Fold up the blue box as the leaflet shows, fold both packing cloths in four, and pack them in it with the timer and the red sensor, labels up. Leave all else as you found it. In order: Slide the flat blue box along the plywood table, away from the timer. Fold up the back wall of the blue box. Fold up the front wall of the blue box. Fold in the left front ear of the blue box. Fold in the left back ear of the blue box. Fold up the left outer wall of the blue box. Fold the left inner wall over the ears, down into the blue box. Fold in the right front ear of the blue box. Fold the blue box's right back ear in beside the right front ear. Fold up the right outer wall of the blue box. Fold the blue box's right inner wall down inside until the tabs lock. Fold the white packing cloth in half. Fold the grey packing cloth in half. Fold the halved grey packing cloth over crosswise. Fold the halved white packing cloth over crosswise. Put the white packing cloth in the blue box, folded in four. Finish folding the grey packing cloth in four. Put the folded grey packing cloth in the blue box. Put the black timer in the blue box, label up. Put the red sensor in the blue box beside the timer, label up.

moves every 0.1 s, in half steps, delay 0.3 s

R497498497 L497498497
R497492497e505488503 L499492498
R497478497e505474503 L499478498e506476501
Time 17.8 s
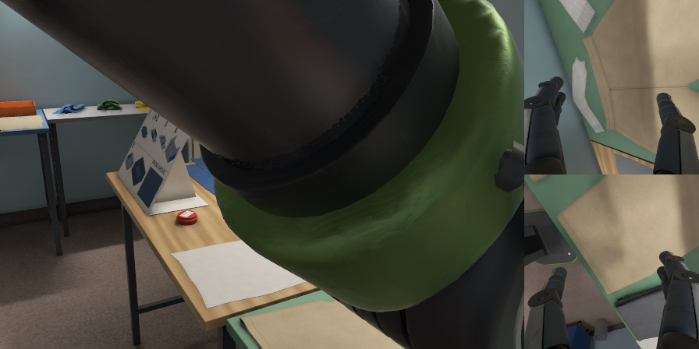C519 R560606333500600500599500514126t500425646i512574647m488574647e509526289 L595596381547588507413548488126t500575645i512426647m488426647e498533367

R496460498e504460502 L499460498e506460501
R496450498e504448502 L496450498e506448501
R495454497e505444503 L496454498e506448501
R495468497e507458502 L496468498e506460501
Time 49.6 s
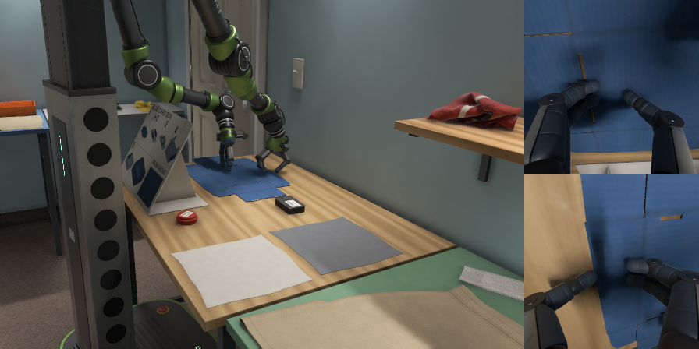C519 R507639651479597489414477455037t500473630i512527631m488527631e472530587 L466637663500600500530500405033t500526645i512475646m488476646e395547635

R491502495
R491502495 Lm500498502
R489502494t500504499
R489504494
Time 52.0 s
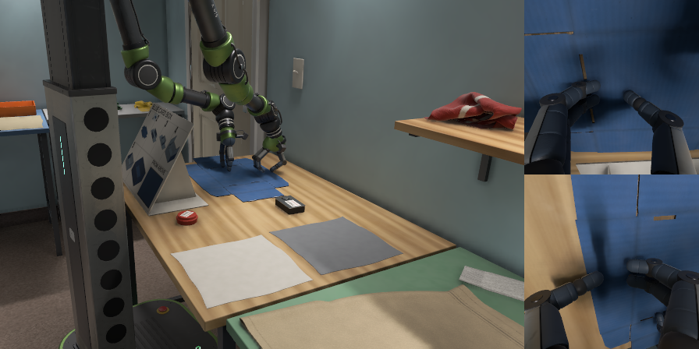C519 R504638649479597490414477455025t500485624i512527631m488527631e468535581 L466636663500600500530500405032t500526645i512476647m488476647e395547635

R502494501t500493502
R500494500 Lt500503501
R500494500
R500494500
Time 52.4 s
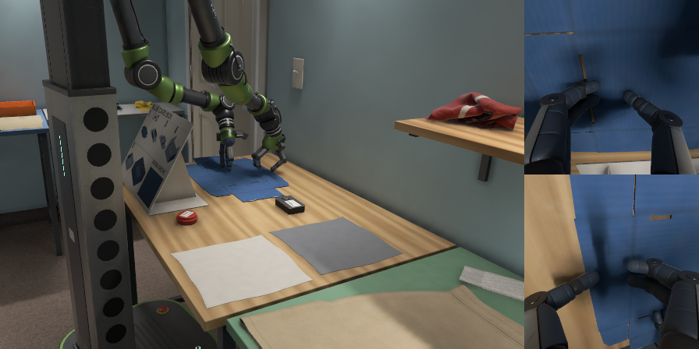C519 R504637649479597490414477455036t500474629i512527631m488527631e468535580 L466636663500600500530500405032t500525646i512476647m488476647e395547635

R500494500 Lm500496501
R500494500
R500494497
R500494500
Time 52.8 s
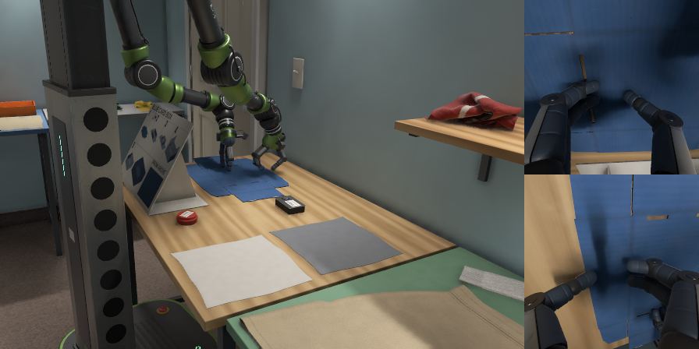C519 R504635649479597490414477455037t500472629i512527631m488527631e467536579 L466636663500600500530500405032t500525646i512476647m488476647e395547635

R500496500
Li500498501m500496502
hold
hold
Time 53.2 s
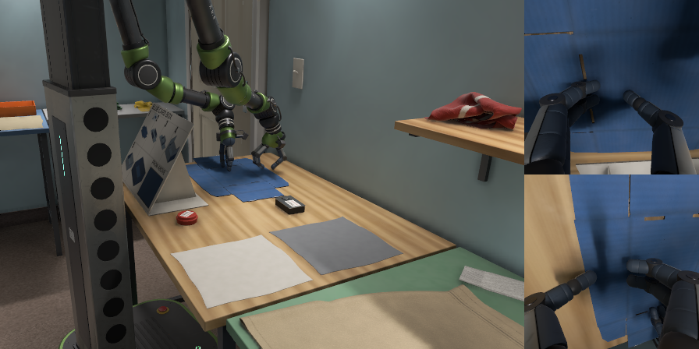C519 R504634649479597490414477455037t500472629i512527631m488527631e466537578 L466636663501600500530500405033t500525645i512476646m488475646e395547635

hold
Lt500504501
R503502502
hold
Li500497502
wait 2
R497488500500500497500 L500520497
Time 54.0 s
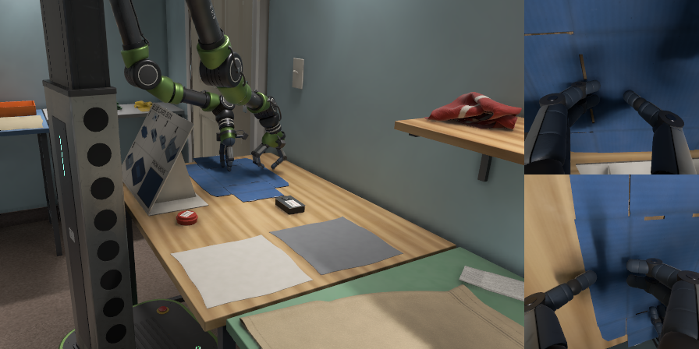C519 R504634649479597490414477455037t500472629i512527631m488527631e467536578 L466636663500600500530500405033t500526645i512476646m488476646e395547635

R493474500501502496500 L498516499
R489464501503504492500 L498512499t500503502
R484464501503504492500 L497508500i500496502
R482470501503504492500 L492506507m500495502
R480478500504504495500 L484508518500498500500i500496501
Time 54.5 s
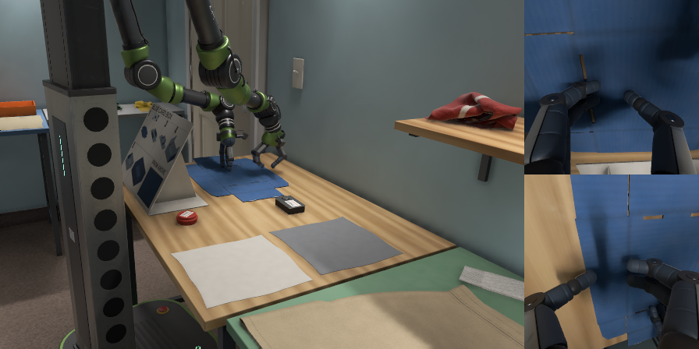C519 R503631649481598490413479456037t500472629i512527631m488527631e464539575 L466636663500600500530500405033t500526645i512476647m488476647e395547635

R480484500504504495500 L478508526
R478488503502504497500 L472510529
R475492503501504496500 L470510530502498501500t500497499i500498500
R473494502500504497500 L470510530t500495499
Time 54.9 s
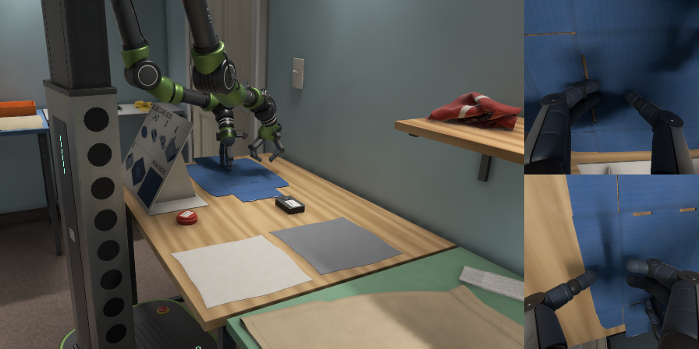C519 R501627649484598493411483458037t500472629i512527631m488527631e461541570 L465636664501600500530499405038t500530647i512475648m488475648e394547635

R470494502500504497500 L471510531502498501500t500494499i500499500m500496501
R469494501501504498500 L471508531502498501500t500495499i500499500m500495501
R468494503 L471508531t500495499
R466494502501502498500 L472508529502498501500t500496499m500495501
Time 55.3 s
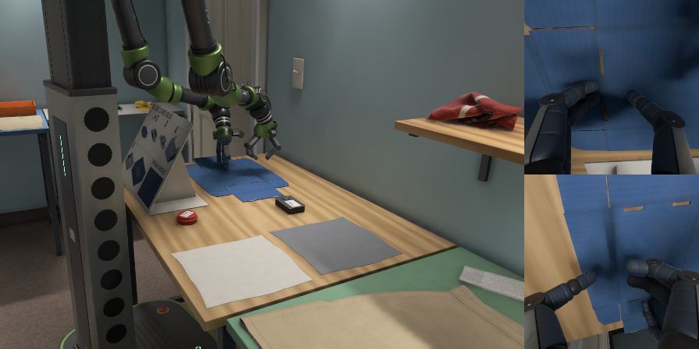C519 R497625650486599494410485459037t500472629i512527631m488527631e458542569 L461636669501600500531499405037t500529646i512475647m488476647e394547636

R465494503500504497500 L472508529t500497499m500494501
R462494504501504496500 L474508530500498500500i500498500
R460496502 L474506530m500493501
R459498501501502498500 L474506530500498500500
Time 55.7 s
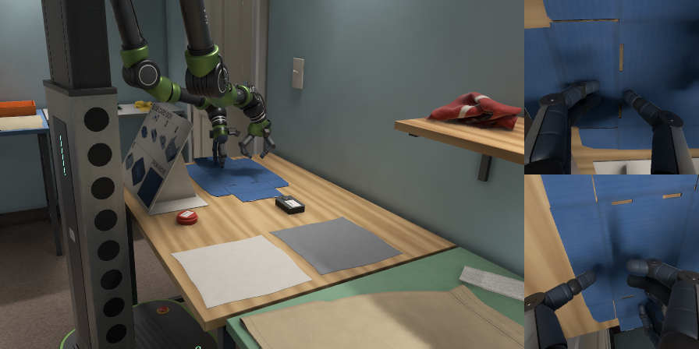C519 R492624650487599495409486461037t500472629i512527631m488527631e456543567 L457636674501600500532500405031t500525645i512476647m488477646e393547637

R458498503501504498500 L472506529m500492501
R455496503501504498500 L472506529502498501500t500500501m500493502
R454496505501504498500 L472506529502498501500i500497501m500493502
R452498503501504498500 L472506529
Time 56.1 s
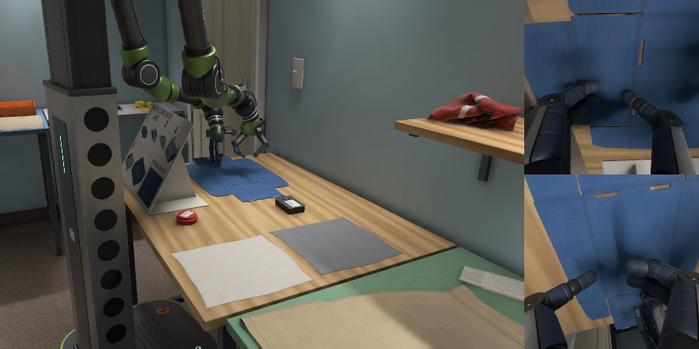C519 R484624651489599496408488463037t500472629i512527631m488527631e453544566 L453637680501600500533500406031t500524645i512476646m488476646e392547639

R449498504 L472508529499498502500t500499500i500501500
R448498503500502497500 L472508529499498502500t500500499m500496501
R446498504501502496500 L472508529m500497501
R449500504502504497500 L475506529502498501500
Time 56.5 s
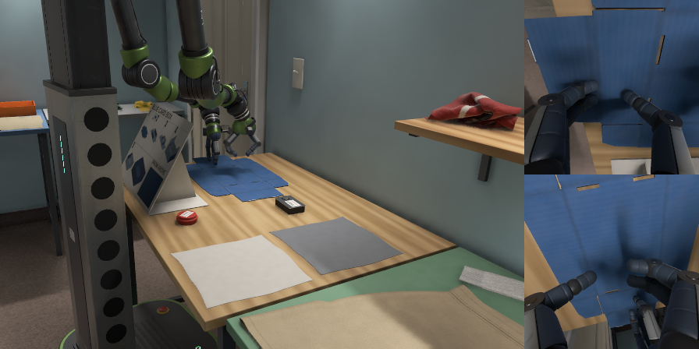C519 R477623652490599496407490465037t500472629i512527631m488527631e451544565 L450636684501600500534500406035t500525646i512474647m488473647e392547640

R462500504 L480506520
R479500501500502500500 Lt500500501m500494502
Li500498501
Li500498501
